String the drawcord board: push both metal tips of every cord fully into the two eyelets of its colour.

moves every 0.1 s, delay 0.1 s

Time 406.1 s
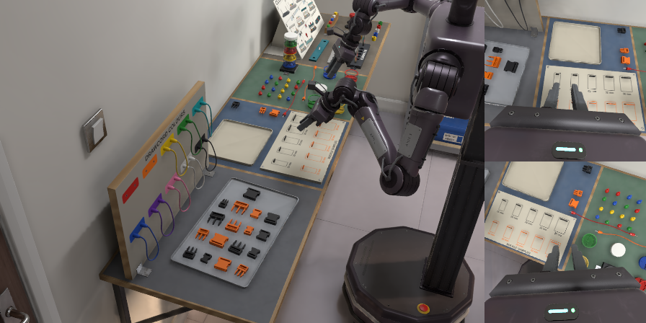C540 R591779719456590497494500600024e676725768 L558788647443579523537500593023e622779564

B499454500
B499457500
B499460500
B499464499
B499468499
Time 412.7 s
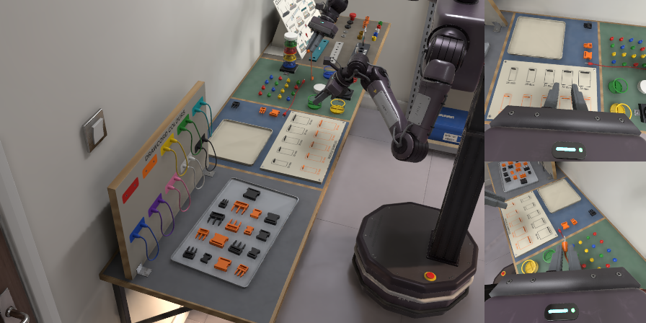C540 R576769756442568455439500579010e690728802 L573788682443579523537500593023e638779598

R503444504495524507500
R503445505496524507500
R504447505498523507500
R504451505498521507500e497488501
R503463504499516505500e495489502
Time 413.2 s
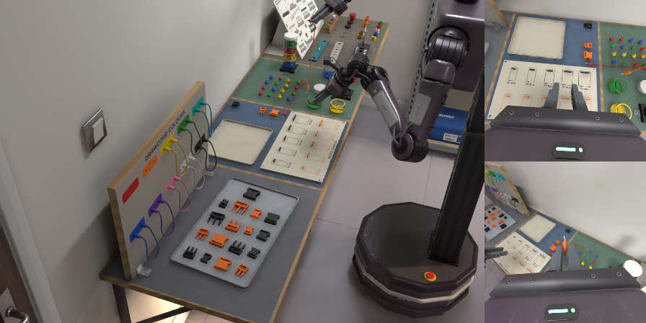C540 R577739759419556483479500598010e696723804 L573788682443579523537500593023e638779598

R502476502499511503500
R501489500500505502500
R501496499
R501499499500500500500
hold
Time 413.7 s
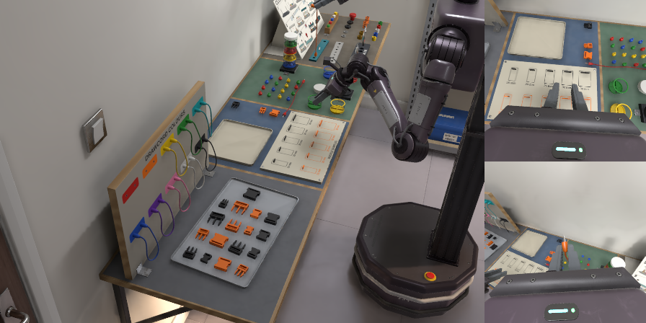C540 R578731760415552494493500600010e694720804 L573788682443579523537500593023e638779598

R501500499
hold
B500502500
B501506500
B501512500
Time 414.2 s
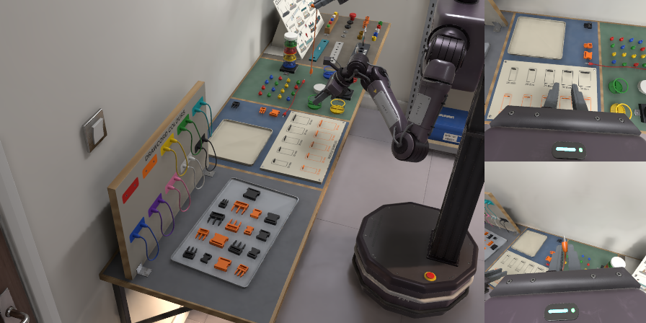C540 R578731760415552494493500600010e694720803 L573788681443579523537500593023e637779597

B502517500
B503523500
B504528500
B504533500
B504537500
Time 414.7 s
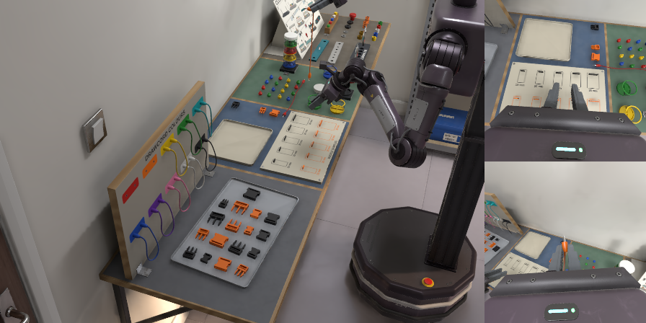C540 R571731749415552494493500600010e687720791 L567788671443579523537500593023e631779586

B505542500
B505546500
B506550501
B506553501
B507557500
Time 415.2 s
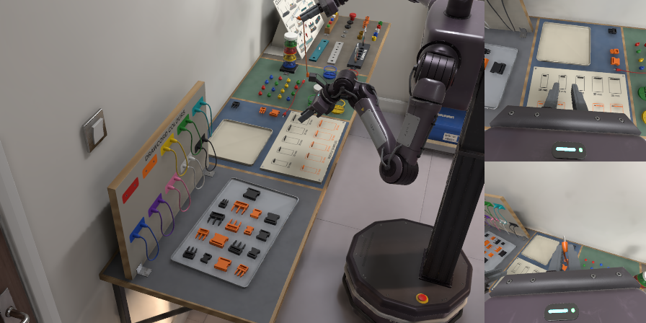C540 R559731727415552494493500600010e673720768 L554788649443579523537500593023e618779563

B507561500
B507564500
B507565500
B508567500
B508569500
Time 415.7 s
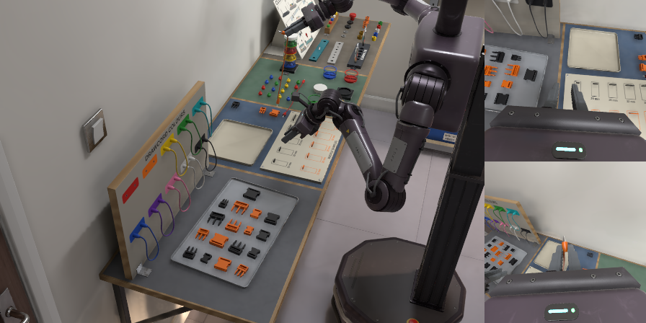C540 R541731697415552494493500600010e656720737 L537788618443579523537500593023e600779532

B508570500
B509571500
B509571501
B508571501
B508571500
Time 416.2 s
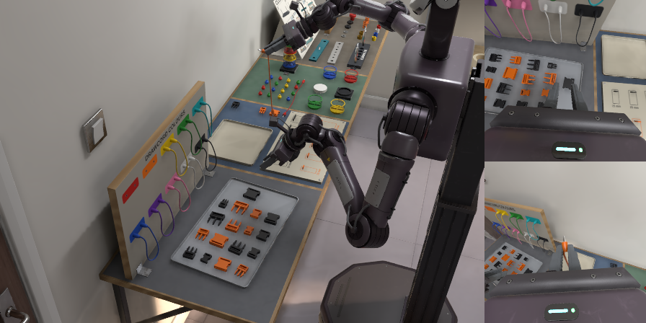C540 R521731663415552494493500600010e636720703 L517788584443579523537500593023e580779498

B508570500
B508568500
B508566500
B508564500
B507562500
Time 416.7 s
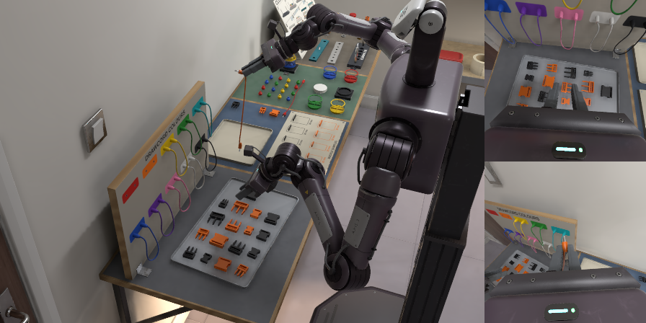C540 R502731629415552494493500600010e617720670 L498788551443579523537500593023e561779465

B507559500
B506556500
B506552501
B506549501
B505544500
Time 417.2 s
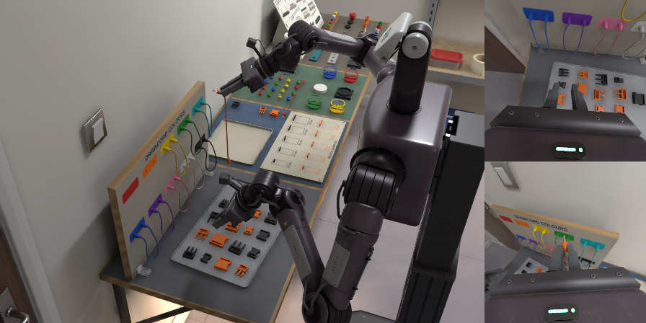C540 R487731601415552494492500600010e602720644 L482788523443579523537500593023e546779438

B504540500
B504535500
B504530500
B503525500
B502520500
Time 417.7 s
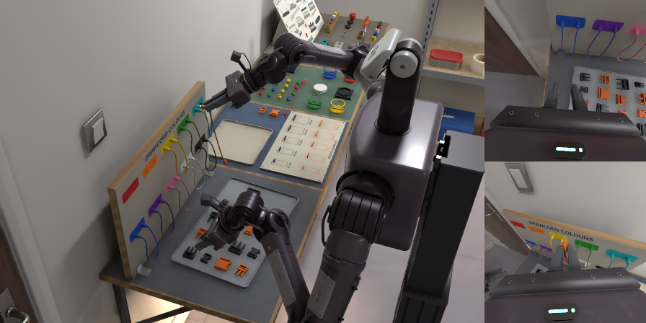C540 R477731584415552494493500600010e593720627 L472788505443579523537500593023e537779422

B502514500
B502509500
hold
hold
hold
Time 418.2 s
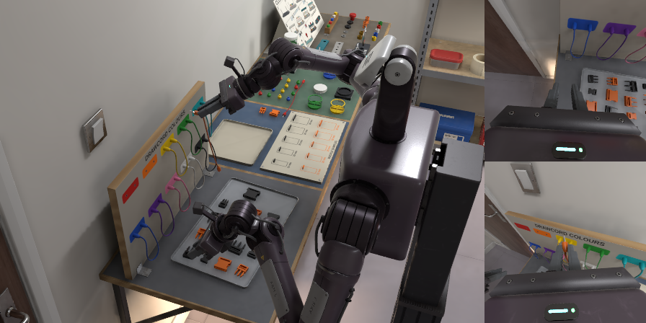C540 R473731579415552494493500600010e590720624 L469788501443579523537500593023e535779418

hold
hold
hold
hold
hold
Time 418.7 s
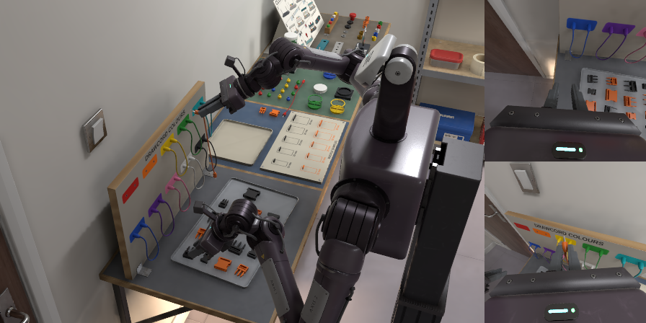C540 R474731580415552493492500600010e590720624 L470788501443579523537500593023e535779418

hold
hold
hold
hold
R503502494500499499500 L505502505500501500532
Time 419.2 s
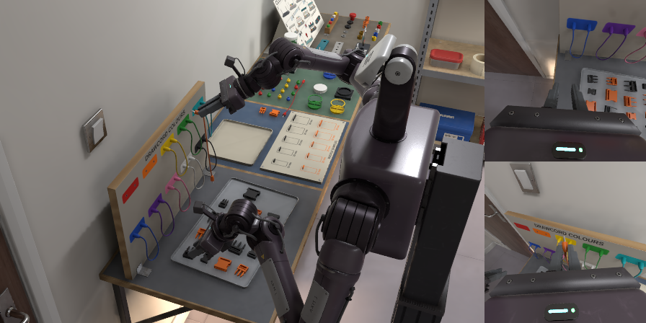C540 R474731580415552493492500600010e590720624 L470788501443579523537500593023e535779418

R506506488500498498500 L509505512500502501500
R510512480501497498500 L514510522500504501500
R514516474501496497500 L519514531501506501500
R516519470501496495500 L523515536501507501500
R517519469501495495500 L525516538501508501500
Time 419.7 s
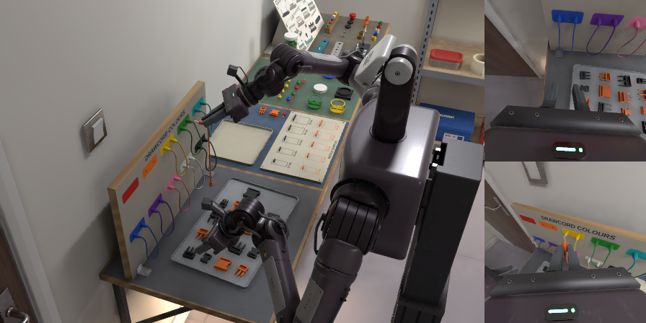C540 R478737570418556490487500599010e588722623 L477793512443578527543500590043e528777420

R516518469501495496500 L525516538501508501500
R515518471501496496500 L526516539501508501500
R511514478500497496500 L525516539501508501500
R508508486500498497500 L526516538501507501500
R505503493 L525516536501507501500
